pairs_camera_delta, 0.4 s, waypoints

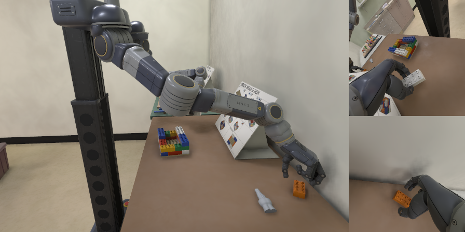R 408 201 663, 4 95 32, 87 13 -47, 58, tips 15 10 124, 24 83 125, 7 84 125, -10 40 66, -22 39 59. L 109 -27 1198, 4 94 33, 43 -31 85, 26, tips 15 -25 124, 24 -67 126, 6 -67 125, -10 -43 56, -22 -42 51. Base. Camera 465, -3 -95 -32

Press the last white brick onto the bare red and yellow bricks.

R: position x=+0 y=+0 z=+0 grip=-1 thumb thumb_x=+0 thumb_y=+0 thumb_z=+0 index index_x=+0 index_y=+0 index_z=+0 middle middle_x=+0 middle_y=+0 middle_z=+0 ring ring_x=+0 ring_y=+0 ring_z=+0 little little_x=+1 little_y=+0 little_z=-1 | L: position x=-73 y=+44 z=-126 rotation rx=+0.9 ry=+23.5 rz=+8.5 grip=-15 thumb thumb_x=+2 thumb_y=-18 thumb_z=-5 index index_x=-2 index_y=+9 index_z=-2 middle middle_x=+0 middle_y=+7 middle_z=-2 ring ring_x=+0 ring_y=+0 ring_z=-1 little little_x=+0 little_y=+0 little_z=+0
